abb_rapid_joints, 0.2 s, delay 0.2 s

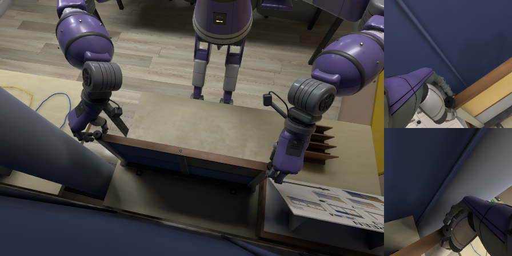R joints 125 42 -107 84 64 -88 97, 607 -293 1069, 0 0 -100, 58 -81 0, 27, tips 15 26 124, 24 69 125, 6 68 125, -10 43 56. L joints 127 49 -109 92 73 -56 49, 609 228 1067, -1 0 -100, -100 2 1, 27, tips 15 -26 124, 24 -69 126, 6 -67 125, -11 -43 56. Torso joints 471. Base. Camera 799 63 1657, -40 -12 -91, -20 98 -4
T_ROB_R: MoveAbsJ [125.0,41.7,-107.1,84.0,64.1,-87.6,97.5], vmax, fine, tool0;
T_ROB_R: g_MoveTo 27.3;
T_ROB_R: Set_thumb [15.0,25.8,124.2];
T_ROB_R: Set_index [24.0,68.5,125.2];
T_ROB_R: Set_middle [6.2,67.7,125.3];
T_ROB_R: Set_ring [-10.1,43.2,56.3];
T_ROB_L: MoveAbsJ [127.3,48.9,-109.3,92.0,73.3,-56.3,49.4], vmax, fine, tool0;
T_ROB_L: g_MoveTo 27.1;
T_ROB_L: Set_thumb [15.0,-25.7,124.4];
T_ROB_L: Set_index [24.0,-68.6,125.6];
T_ROB_L: Set_middle [5.9,-66.9,125.2];
T_ROB_L: Set_ring [-10.7,-43.3,55.8];
Set_torso [470.9];
Set_base [0.0,0.0,0.0];

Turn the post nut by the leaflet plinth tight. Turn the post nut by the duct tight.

T_ROB_R: MoveAbsJ [126.0,54.4,-106.6,91.1,69.0,-61.5,55.1], vmax, fine, tool0;
T_ROB_R: g_MoveTo 28.4;
T_ROB_R: Set_thumb [15.2,25.6,124.2];
T_ROB_R: Set_index [23.9,68.8,125.1];
T_ROB_R: Set_middle [6.2,67.9,125.3];
T_ROB_R: Set_ring [-10.0,40.3,64.4];
T_ROB_L: MoveAbsJ [127.6,36.7,-110.7,87.3,66.9,-82.3,96.1], vmax, fine, tool0;
T_ROB_L: g_MoveTo 29.0;
T_ROB_L: Set_thumb [15.1,-25.4,124.3];
T_ROB_L: Set_index [24.0,-68.4,125.6];
T_ROB_L: Set_middle [5.9,-68.0,125.2];
T_ROB_L: Set_ring [-9.7,-41.4,64.5];
Set_base [0.1,-0.1,0.0];
